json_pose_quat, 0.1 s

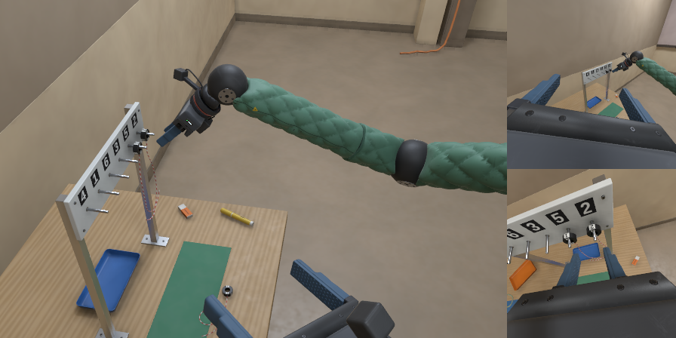R 1037 -392 440, 72 12 -69, 7 -99 -9, 43. L 680 143 670, 80 -60 -7, -60 -76 -26, 110. Camera 618 431 1077, 19 -75 -63, -97 -25 0
{"right": {"position": [1.037, -0.392, 0.440], "rotation": [0.058, -0.918, -0.015, -0.391], "gripper": 0.043}, "left": {"position": [0.680, 0.143, 0.670], "rotation": [0.130, 0.657, -0.322, 0.669], "gripper": 0.110}}

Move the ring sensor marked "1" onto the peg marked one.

{"right": {"position": [1.031, -0.364, 0.440], "rotation": [0.033, -0.919, -0.025, -0.392]}, "left": {"position": [0.681, 0.143, 0.669]}}
